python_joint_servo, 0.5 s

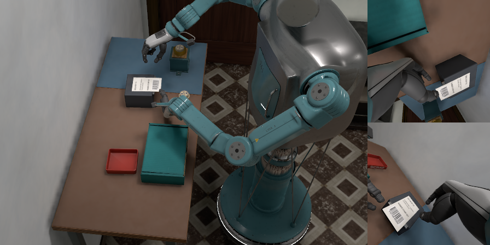R joints 24 66 -29 130 29 -63 52, 473 -299 1022, 26 1 -97, 96 4 26, 14, tips 15 27 124, 15 67 125, 6 44 74. L joints 52 3 -72 74 65 -46 153, 458 -189 925, 13 -99 -10, 1 -10 99, 20, tips 15 -22 124, 15 -71 125, 6 -44 74. Torso joints 369. Base. Camera 648 987 2213, -15 -62 -77, -97 23 0
right.servo_j([0.425, 1.150, -0.499, 2.270, 0.506, -1.106, 0.910])
right.gripper.move(0.014)
right.move_thumb(0.015, 0.027, 0.124)
right.move_index(0.015, 0.067, 0.125)
right.move_middle(0.006, 0.044, 0.074)
left.servo_j([0.910, 0.060, -1.261, 1.292, 1.134, -0.797, 2.672])
left.gripper.move(0.020)
left.move_thumb(0.015, -0.022, 0.124)
left.move_index(0.015, -0.071, 0.125)
left.move_middle(0.006, -0.044, 0.074)
torso.move(0.369)
base.move(0.000, 0.000, 0.000)

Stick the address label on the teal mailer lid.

right.servo_j([0.426, 1.150, -0.499, 2.270, 0.506, -1.107, 0.910])
right.move_middle(0.006, 0.044, 0.073)
left.servo_j([0.969, -0.043, -1.325, 1.153, 1.184, -0.742, 2.668])
left.gripper.move(0.006)
left.move_thumb(0.015, -0.031, 0.124)
left.move_index(0.016, -0.062, 0.125)
